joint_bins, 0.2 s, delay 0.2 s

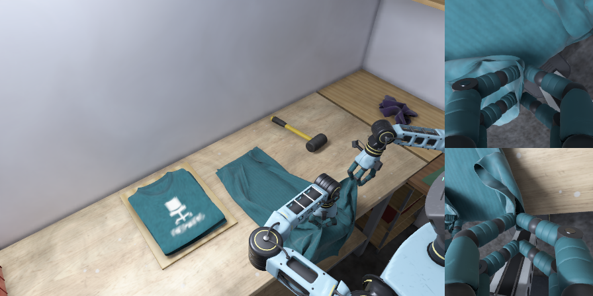R joints 94 67 -84 117 -75 87 -29, 420 -210 1045, 0 25 -97, -18 -95 -25, 0, tips 18 -9 129, 19 5 128, -19 5 128, -19 -5 128. L joints 89 21 -92 105 -90 81 -52, 397 -19 969, -1 -12 -99, -72 -69 9, 0, tips 19 10 128, 19 -5 127, -19 -8 128, -19 8 128. Torso joints 715. Base. Camera 1 625 2049, 61 -37 -71, -56 -83 -5

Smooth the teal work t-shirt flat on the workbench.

128 128 128 128 128 128 128 0 128 128 128 128 128 128 128 128 128 128 128 128 125 122 125 123 126 127 125 0 128 128 128 128 128 128 128 128 128 128 128 128 128 128 128 128
